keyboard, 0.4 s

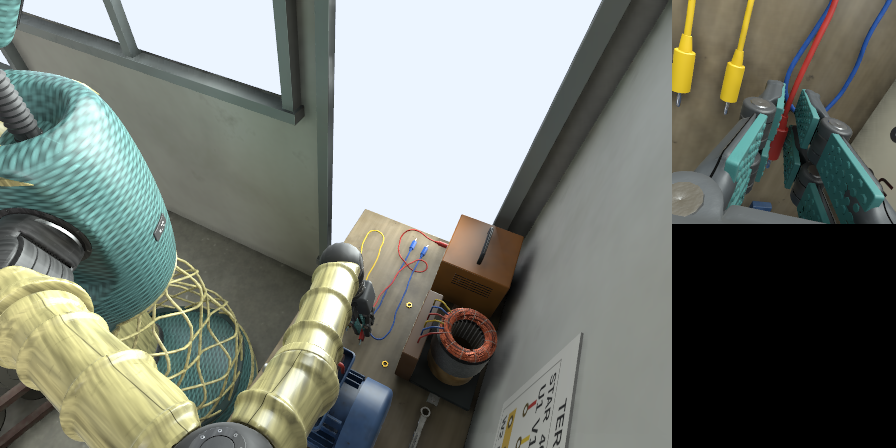R 83 885 441, 26 96 -6, 92 -26 -30, 12. Camera 1709, 1 76 64, 100 -2 0

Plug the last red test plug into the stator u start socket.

> d3 r8 s10 k3 q27 l3 x12
